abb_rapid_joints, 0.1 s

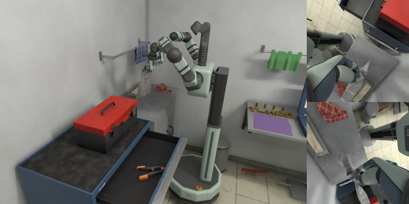R joints 142 22 83 103 70 -35 168, 449 -18 1264, 77 34 -53, -57 0 -82, 0, tips 12 37 105, 22 39 105, 3 40 106, -10 39 102. L joints 159 41 61 112 74 -40 154, 448 194 1265, 81 -17 -55, 56 0 83, 0, tips 12 -33 106, 19 -42 105, 5 -41 106, -10 -38 103. Torso joints 796. Base. Camera -138 1579 1734, 31 -84 -44, -94 -35 2
T_ROB_R: MoveAbsJ [142.4,22.0,83.1,103.4,70.3,-34.9,167.9], vmax, fine, tool0;
T_ROB_R: g_MoveTo 0.0;
T_ROB_R: Set_thumb [11.9,36.6,104.5];
T_ROB_R: Set_index [22.0,39.4,104.6];
T_ROB_R: Set_middle [3.0,39.8,106.1];
T_ROB_R: Set_ring [-10.4,38.5,102.4];
T_ROB_L: MoveAbsJ [158.9,40.6,61.4,112.2,73.8,-39.6,154.0], vmax, fine, tool0;
T_ROB_L: g_MoveTo 0.0;
T_ROB_L: Set_thumb [12.1,-33.0,105.7];
T_ROB_L: Set_index [18.7,-41.7,105.4];
T_ROB_L: Set_middle [5.4,-40.5,105.8];
T_ROB_L: Set_ring [-10.3,-37.9,102.6];
Set_torso [796.4];
Set_base [0.0,0.0,0.0];

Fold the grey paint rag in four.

T_ROB_R: MoveAbsJ [139.4,22.4,82.2,105.4,68.7,-32.8,168.9], vmax, fine, tool0;
T_ROB_R: Set_thumb [15.6,58.7,93.7];
T_ROB_R: Set_index [16.3,30.0,99.9];
T_ROB_R: Set_middle [4.1,32.2,101.9];
T_ROB_R: Set_ring [-10.3,38.6,102.3];
T_ROB_L: MoveAbsJ [156.0,41.1,60.7,114.2,71.9,-37.3,155.6], vmax, fine, tool0;
T_ROB_L: Set_thumb [15.2,-59.7,94.3];
T_ROB_L: Set_index [15.8,-27.2,98.5];
T_ROB_L: Set_middle [4.4,-32.8,101.8];
T_ROB_L: Set_ring [-10.3,-38.6,102.5];
Set_base [0.0,-0.1,0.0];
